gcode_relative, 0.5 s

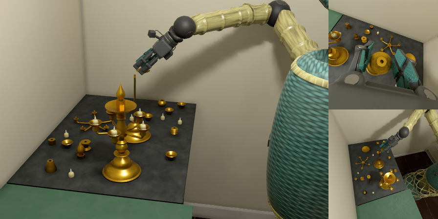R 763 -194 327, 67 25 -70, 35 -94 -1, 55. Camera 98 1031 772, 38 -83 -42, -90 -43 3

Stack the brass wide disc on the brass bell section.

G91 G1 X29.8 Y10.1 Z-7.8 A0.0 B0.0 C0.0 S46.4
